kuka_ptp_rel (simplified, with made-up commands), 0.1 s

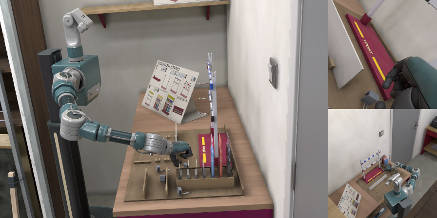R joints 70 58 -86 72 141 -42 -80, 631 -244 56, 22 25 -94, 46 82 33, 11, tips 17 28 106, 18 66 107, 6 43 74, -10 40 66, -22 39 60. Torso joints 663. Base. Camera 1059 -1730 903, -30 88 -36, 95 29 -8

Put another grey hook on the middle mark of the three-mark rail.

PTP_REL {A1 0.06, A2 -0.69, A3 -0.64, A4 -0.74, A5 0.82, A6 0.09, A7 -0.89}
GRIP(11.7)
